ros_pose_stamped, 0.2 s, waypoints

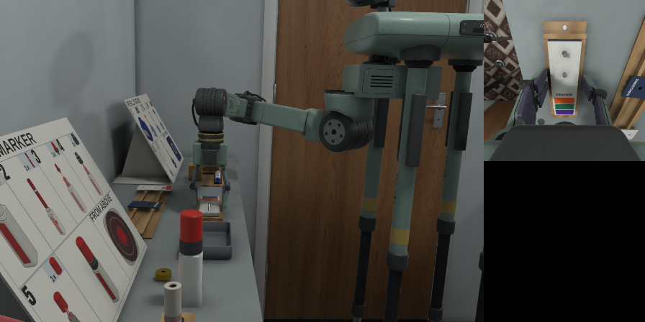R 582 117 40, 0 0 -100, 100 7 0, 62. Base. Camera 490 1203 359, 1 -98 -20, -100 -2 3
pose: {position: {x: 0.5822, y: 0.1174, z: 0.0403}, orientation: {x: 0.682, y: 0.731, z: -0.001, w: 0.000}}
gripper: {position: 0.0616}
base: {forward: 0.0000, left: 0.0000, turn_left: 0.000}

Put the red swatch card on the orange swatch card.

pose: {position: {x: 0.5868, y: 0.1133, z: 0.0583}, orientation: {x: 0.695, y: 0.719, z: -0.001, w: 0.000}}
base: {forward: -0.0001, left: -0.0001, turn_left: 0.000}
